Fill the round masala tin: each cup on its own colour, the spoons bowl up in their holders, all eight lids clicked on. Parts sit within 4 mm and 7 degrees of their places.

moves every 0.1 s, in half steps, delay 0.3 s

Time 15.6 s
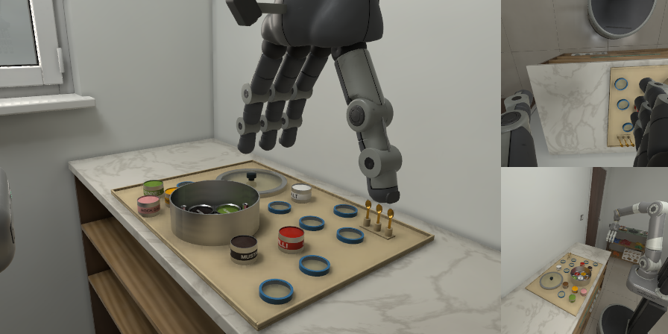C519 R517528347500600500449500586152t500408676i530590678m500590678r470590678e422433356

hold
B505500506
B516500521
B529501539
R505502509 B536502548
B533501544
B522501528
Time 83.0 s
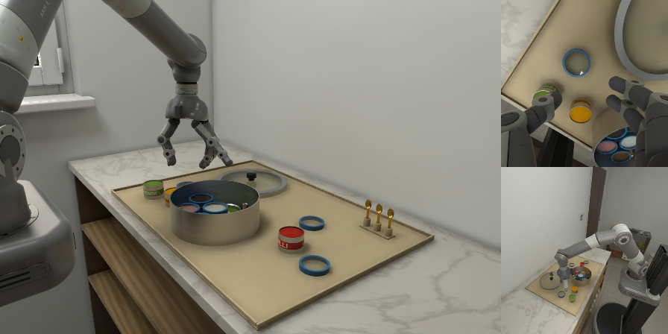C519 R458584512499600494597500476067t500454676i530544678m500544678r470624657e414466440

R501514501504500499500
hold
R501500499
hold
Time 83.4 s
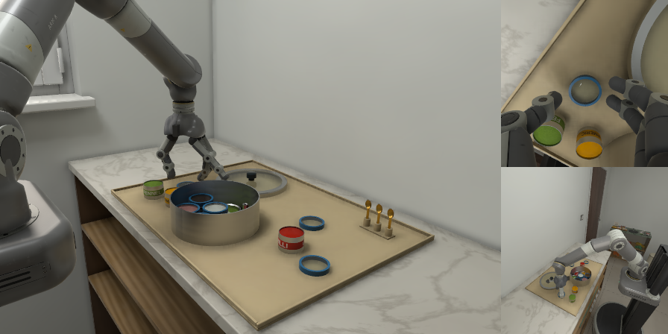C519 R456596520500600499597500476067t500454676i530544678m500544678r470624657e414473447

hold
hold
R501500499
hold
R501500499
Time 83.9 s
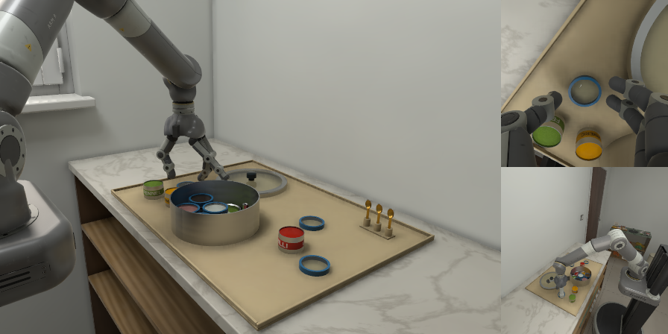C519 R456596519500600500597500476067t500454676i530544678m500544678r470624657e414473447

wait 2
R500510500
R500522500
R501526499
R501522499t500504500i500496500m500495500
R500514500t500505500i500495500
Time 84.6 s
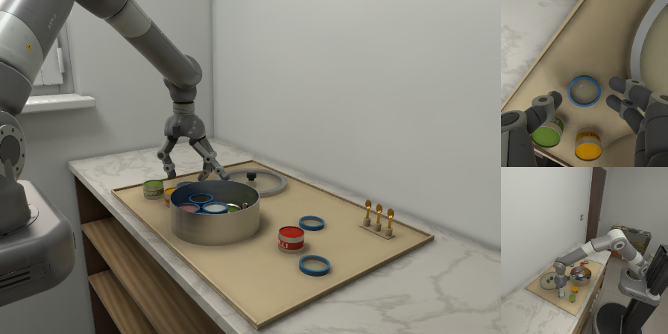C519 R456597519500600500597500476067t500454676i530544678m500544678r470624657e415474448

R499510501t500505500i500495500m500495500
Rt500505500i500495500m500494500
Rt500505500i500495500
Rt500502500i500498500m500497500r500499501
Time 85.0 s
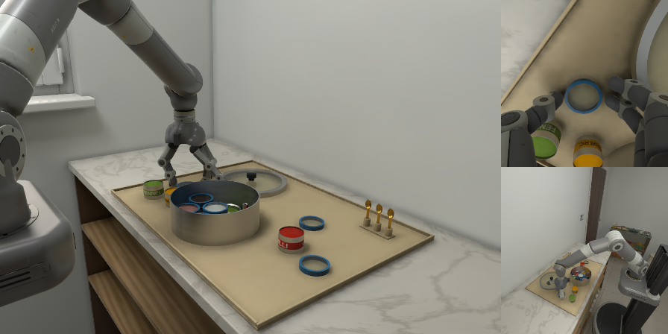C519 R456602519500600500597500476061t500457676i530541678m500540678r470624657e415476449

Rt500504499i500498499m500496499r500494505
R497498500t500503499r500493506
R496474496500494500500t500504500i500498500m500494499r500492506e491488490
R498446486500486500500t500503500r500492506e490470474
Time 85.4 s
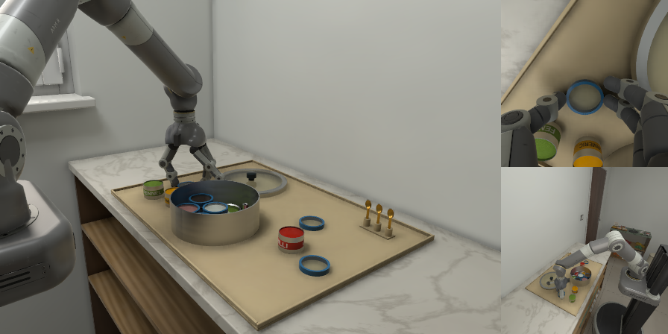C519 R457602519501600500597499476056t500460676i530536678m500540678r470623658e415476449

R495434459500468500500r500492506
R492442429499448501500t500504499i500498499r500492505
R489464410499436501500r500493504
R488486406500434500500i500499500m500494499r500495503
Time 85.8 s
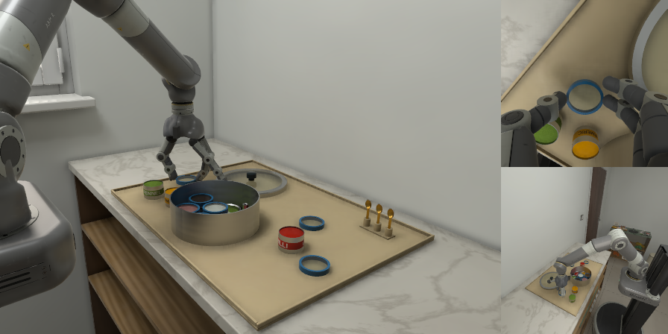C519 R455592515501600500599499489055t500461676i530535678m500538678r470613666e414469443

R489506416499444501500
R489518431499460501500
R495514462497480500500
hold
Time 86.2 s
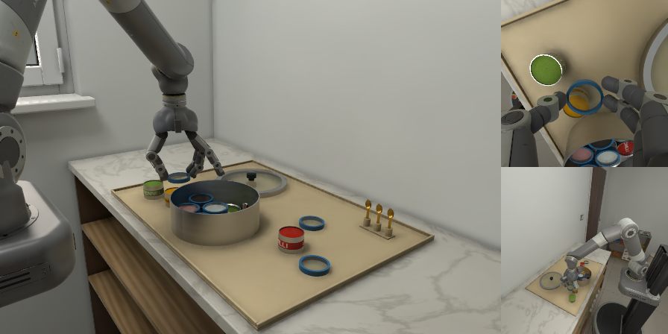C519 R453588495501600501593499536054t500461676i530533677m500538678r470606670e416457428

R500500500
R501500501500500500500
hold
R500500500
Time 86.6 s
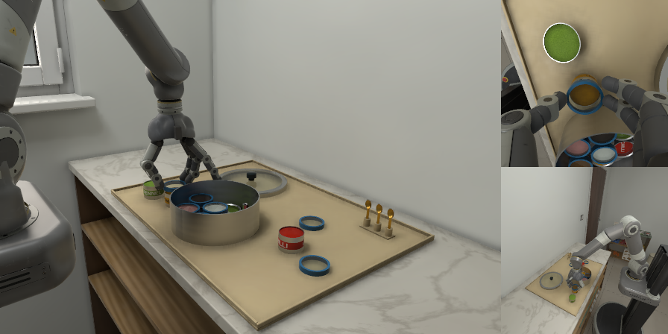C519 R452590490501600500590499544054t500461676i530533678m500538678r470605671e416455425

hold
R500506500
R499510499
R500514500
R500514500
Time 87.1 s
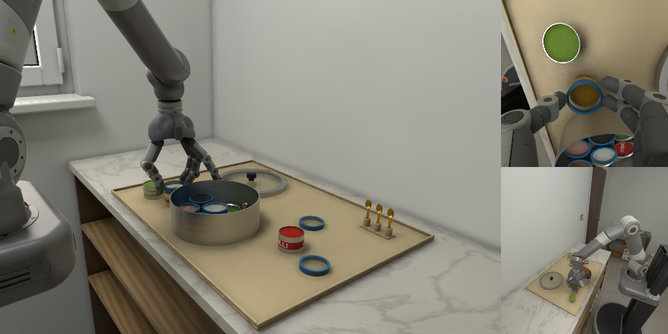C519 R453590491501600500590499544054t500461676i530533678m500538678r470605671e417455426

R501510499
R500506497t500503500m500496500
Rt500501500m500499500
Rt500499500i500501500m500501500
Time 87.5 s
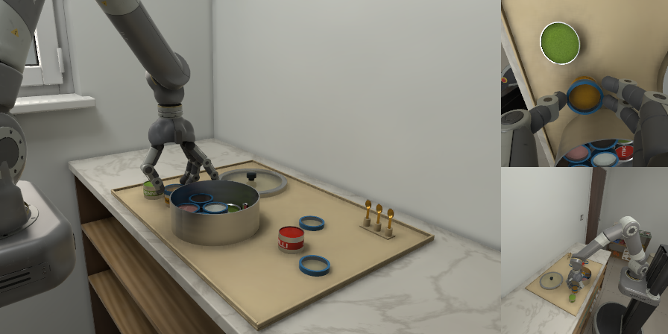C519 R452593491501600500590499544054t500461676i530533678m500538678r470605671e417456427

R500500500t500498500i500503500m500502500
Rt500496500i500504500m500503500
Rt500495500i500505500m500504500
Rt500496500i500506500m500503500r500503498
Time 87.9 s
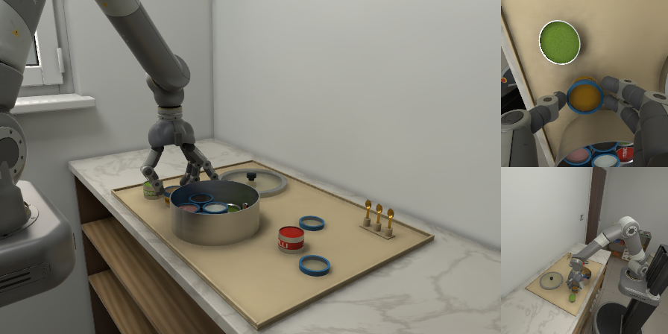C519 R452594490501600500590499544057t500460676i530534678m500540678r470605671e417456427

Ri500505500m500501500r500511493
R500498500r500514491
R501488501r500513490
R506478503r500508493
